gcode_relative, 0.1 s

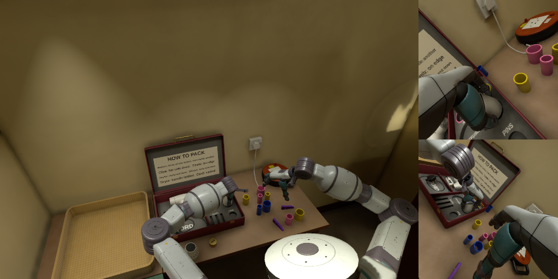R 704 -227 225, 0 0 -100, 90 44 0, 119, tips 22 -14 152, 30 130 154, 6 130 155. L 856 -9 79, 2 3 -100, -97 26 -1, 49, tips 22 -17 153, 30 -86 155, 5 -87 155. Base. Camera -149 355 1249, 80 -20 -57, -27 -96 -3

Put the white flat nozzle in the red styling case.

T2 G91 G1 X-0.1 Y-0.8 Z-2.2 A0.0 B0.0 C0.0 S34.6
